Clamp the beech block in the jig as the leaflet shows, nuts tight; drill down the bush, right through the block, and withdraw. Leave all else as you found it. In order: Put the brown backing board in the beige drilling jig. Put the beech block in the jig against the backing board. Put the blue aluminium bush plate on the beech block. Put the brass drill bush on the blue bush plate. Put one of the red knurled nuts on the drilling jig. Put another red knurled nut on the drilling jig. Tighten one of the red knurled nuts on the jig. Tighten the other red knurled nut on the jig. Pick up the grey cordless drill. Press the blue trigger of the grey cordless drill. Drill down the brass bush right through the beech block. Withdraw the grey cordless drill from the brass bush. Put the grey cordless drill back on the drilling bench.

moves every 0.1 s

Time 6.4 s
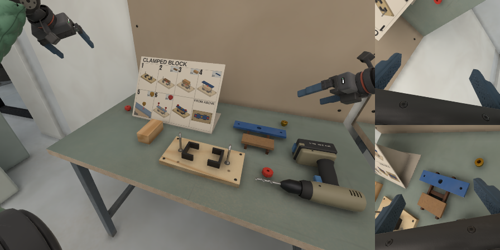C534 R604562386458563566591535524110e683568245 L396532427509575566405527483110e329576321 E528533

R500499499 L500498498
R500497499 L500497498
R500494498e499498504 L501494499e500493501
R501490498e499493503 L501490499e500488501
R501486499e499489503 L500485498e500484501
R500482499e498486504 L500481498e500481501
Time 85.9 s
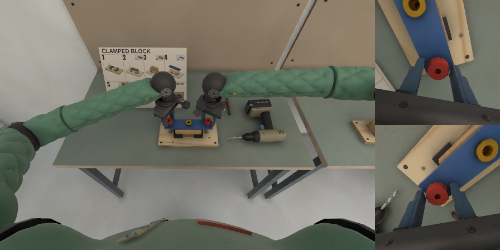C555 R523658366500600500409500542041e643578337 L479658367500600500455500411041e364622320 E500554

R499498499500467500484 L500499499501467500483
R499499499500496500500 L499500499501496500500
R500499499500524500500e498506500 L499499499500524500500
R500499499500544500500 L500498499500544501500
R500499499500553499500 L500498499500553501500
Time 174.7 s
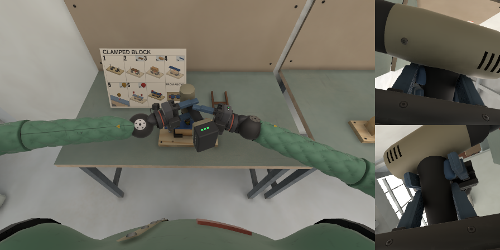C554 R503621353403487522483597484043e663627276 L509623362592498539498400499054e339605310 E500554

hold
hold
hold
hold
hold
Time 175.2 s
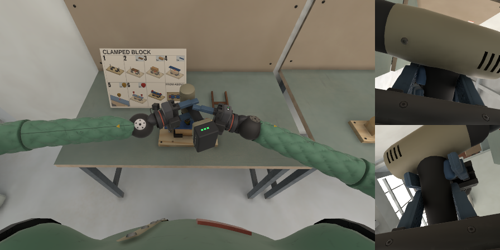C554 R503621353403487522483597484043e663628276 L509623362592498539498400500054e339605310 E500554

hold
hold
hold
hold
R498505503 L497509503
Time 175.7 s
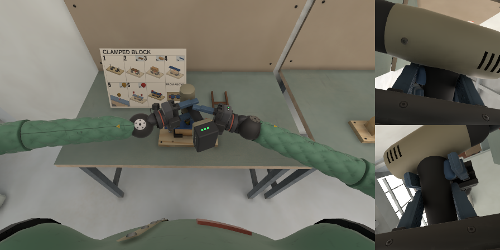C554 R503621353403487522483597484042e663628276 L509623362592498539498400499054e339605310 E500554

L497508503
R497504503
hold
hold
R498505503
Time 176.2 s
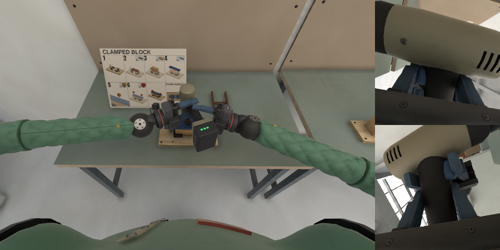C554 R503621353403487522483597483043e663627276 L509623362592498539498400499054e338605310 E500554

hold
hold
hold
hold
R498506502
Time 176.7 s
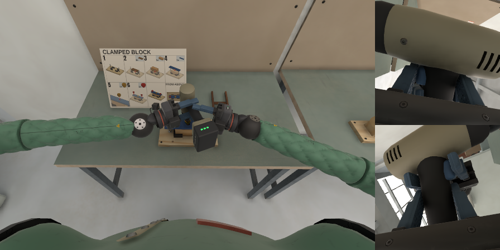C554 R503621353403487522483597483042e663627276 L509623362592498539498400499054e339604310 E500554

R498508502
R498506503
L497509502499499502504
L497509502499500501500
L497509502499500501504
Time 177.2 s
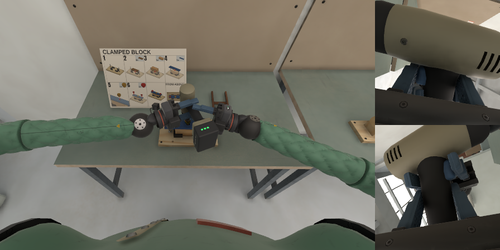C554 R503621353403487522483597484043e663627276 L509623362592498539498400500054e339605310 E500554

hold
hold
R498507503
L497510502
hold
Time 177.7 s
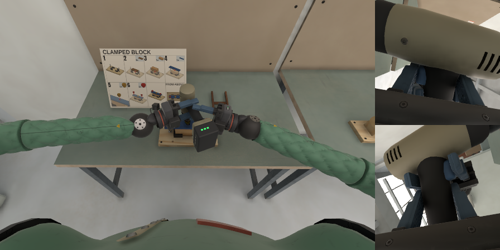C554 R503621353403487522483597484043e663628276 L509623362592498539498400500054e339605310 E500554

hold
hold
hold
hold
hold
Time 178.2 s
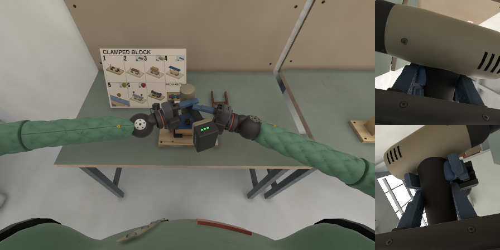C554 R503621353403487522483597484042e663628276 L509623362592498539498400500054e339605310 E500554

hold
hold
hold
hold
hold
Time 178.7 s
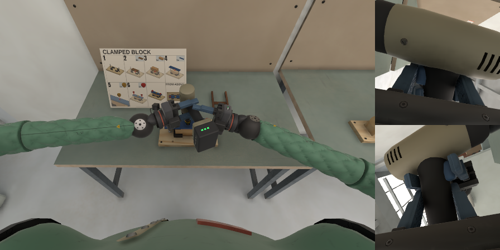C554 R503621353403487522483597484043e663628276 L509623362592498539498400500054e339606309 E500554

hold
R498509503
R497506503
R498508503
R498508503
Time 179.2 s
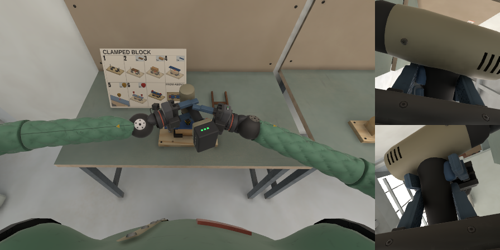C554 R503621353403486522483597484043e663628276 L509623362592498539498400499054e339605310 E500554

R498506503
hold
hold
hold
hold
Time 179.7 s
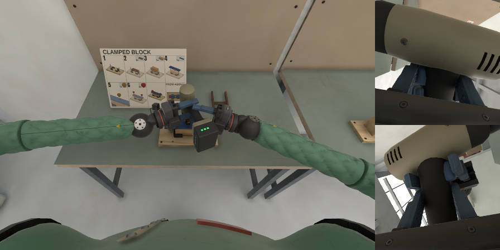C554 R503621353403486522482597484042e663628276 L509623362592498539498400500054e339605310 E500554

R498505503 L497509503
L497508503
R498504503
L498507503
R498503502
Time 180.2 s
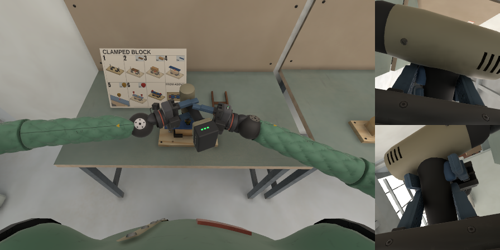C554 R503621353403487522483597483042e663628276 L509623362592498539498400500054e339604310 E500554

L498507502
hold
hold
hold
hold
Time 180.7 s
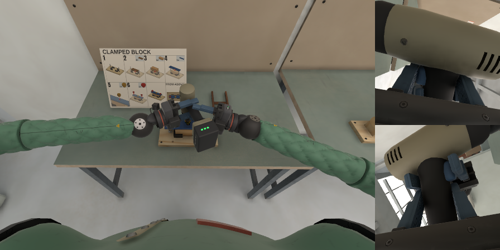C554 R503621353403487522483597483042e663627276 L509623361592498539498400500054e339604309 E500554

hold
hold
hold
R498504501
hold
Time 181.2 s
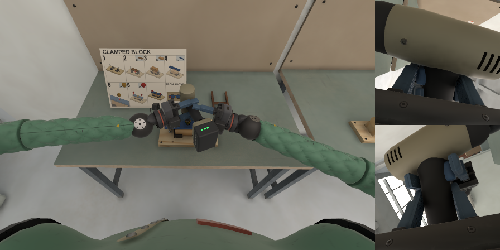C554 R503621353403487522483597483042e663627276 L509623361592498539498400500054e339604309 E500554

hold
hold
hold
hold
L498508502
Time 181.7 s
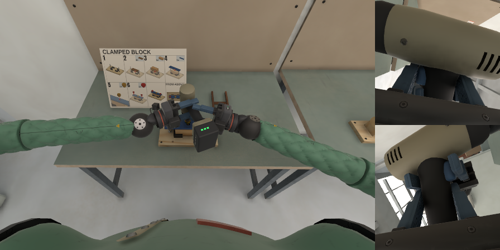C554 R503621353403487523483597483042e663627276 L509623361592498539498400500054e339604309 E500554

hold
hold
R497504502
hold
hold
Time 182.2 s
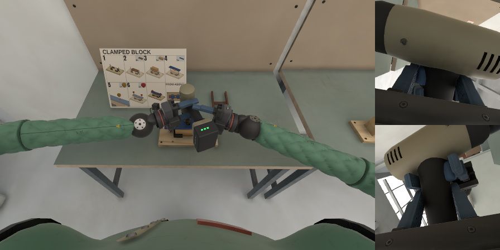C554 R503621353403487522483597484042e663627276 L509623361592498539498400500054e338605309 E500554

hold
hold
hold
hold
hold
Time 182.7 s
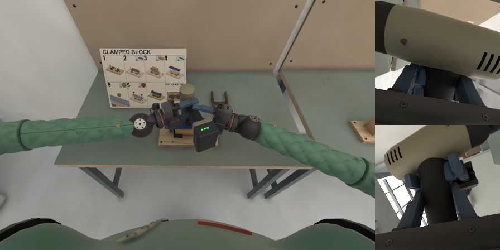C554 R503621353403487522483597484042e663627276 L509623362592498539498400500054e338605309 E500554

hold
hold
hold
hold
hold
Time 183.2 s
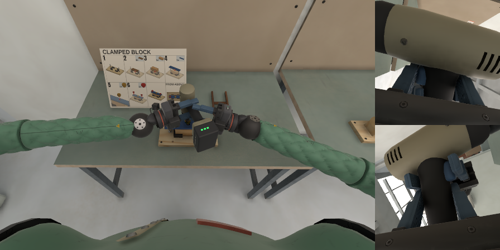C554 R503621353403487522483597484042e663627276 L509623362592498539498400500054e338605309 E500554

hold
R498505502
hold
hold
hold
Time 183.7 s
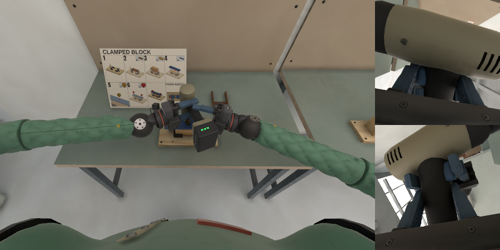C554 R503621353403487522483597484042e663628276 L509623362592498539498400500054e339604310 E500554

hold
hold
hold
hold
hold
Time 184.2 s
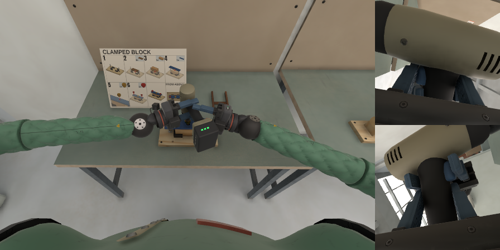C554 R503621353403487522483597484042e663628276 L509623362592498539498400500054e339605310 E500554

hold
hold
hold
hold
hold
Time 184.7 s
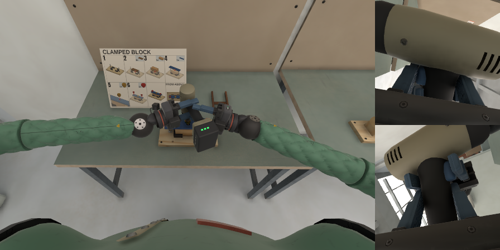C554 R503621353403487522483597484042e663628276 L509623362592498539498400500054e339605310 E500554

hold
hold
hold
hold
hold
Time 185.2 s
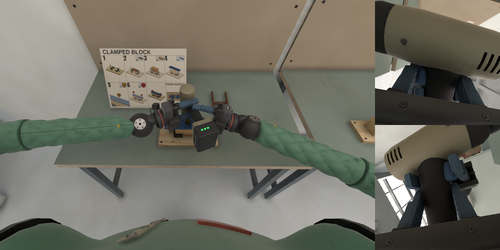C554 R503621353403487522483597484042e663628276 L509623362592498539498400500054e339604310 E500554

hold
hold
hold
hold
hold
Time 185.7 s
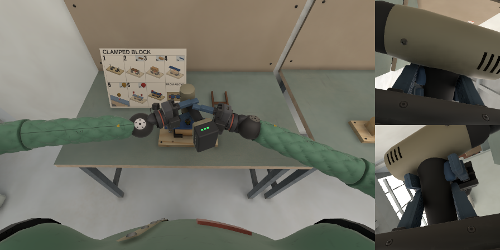C554 R503621353403487522483597484042e663628276 L509623362592498539498400500054e339604310 E500554

hold
hold
hold
hold
hold
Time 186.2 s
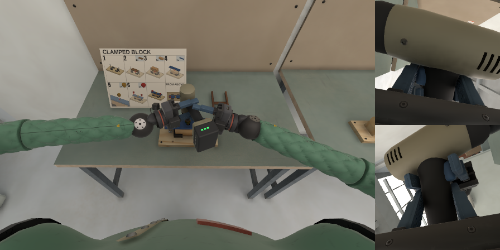C554 R503621353403487522483597484042e663628276 L509623362592498539498400500054e339604310 E500554

hold
hold
hold
hold
hold
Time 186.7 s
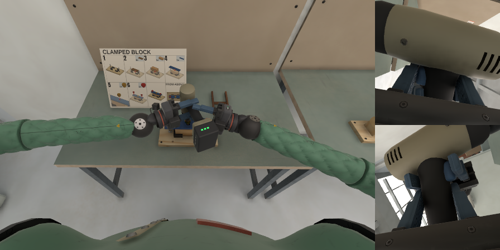C554 R503621353403487522483597484042e663628276 L509623362592498539498400500054e339604310 E500554

hold
hold
hold
hold
hold
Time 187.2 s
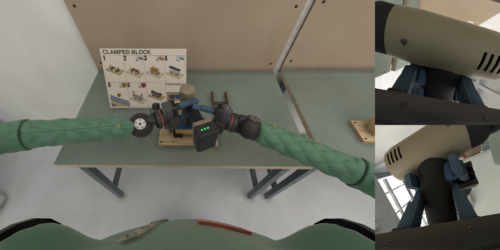C554 R503621353403487522483597484042e663628276 L509623362592498539498400500054e339604310 E500554

hold
hold
hold
hold
hold
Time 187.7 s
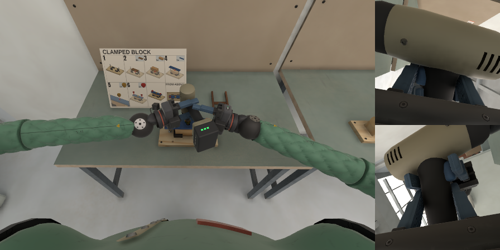C554 R503621353403487522483597484042e663628276 L509623362592498539498400500054e339604310 E500554

hold
hold
hold
hold
hold
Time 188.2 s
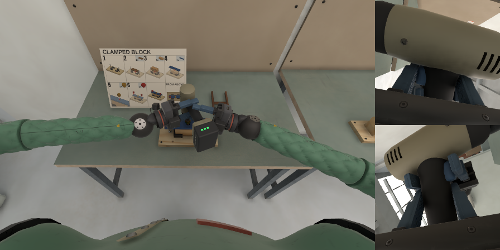C554 R503621353403487522483597484042e663628276 L509623362592498539498400500054e339604310 E500554

hold
hold
hold
hold
hold
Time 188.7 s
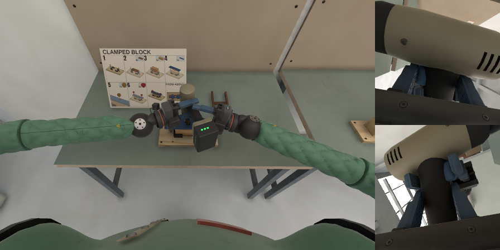C554 R503621353403487522483597484042e663628276 L509623362592498539498400500054e339604310 E500554

hold
hold
hold
hold
hold
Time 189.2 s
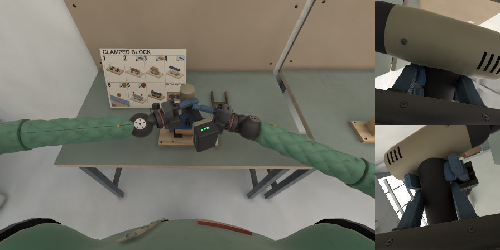C554 R503621353403487522483597484042e663628276 L509623362592498539498400500054e339604310 E500554

hold
hold
hold
hold
hold
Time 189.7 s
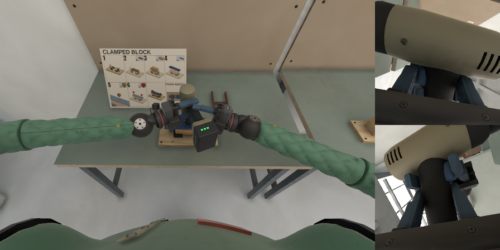C554 R503621353403487522483597484042e663628276 L509623362592498539498400500054e339604310 E500554

hold
hold
hold
hold
hold
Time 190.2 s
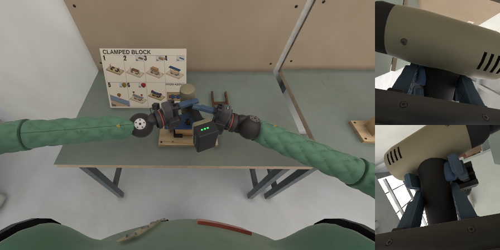C554 R503621353403487522483597484042e663628276 L509623362592498539498400500054e339604310 E500554

hold
hold
hold
hold
hold
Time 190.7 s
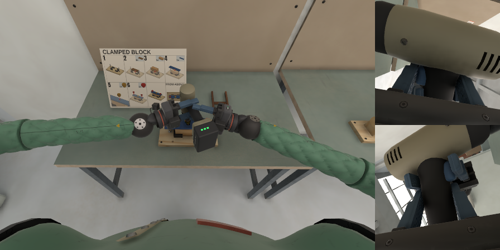C554 R503621353403487522483597484042e663628276 L509623362592498539498400500054e339604310 E500554

hold
hold
hold
hold
hold
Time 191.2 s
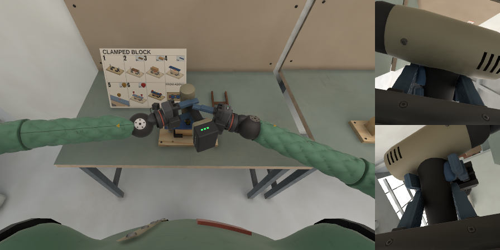C554 R503621353403487522483597484042e663628276 L509623362592498539498400500054e339604310 E500554

hold
hold
hold
hold
hold
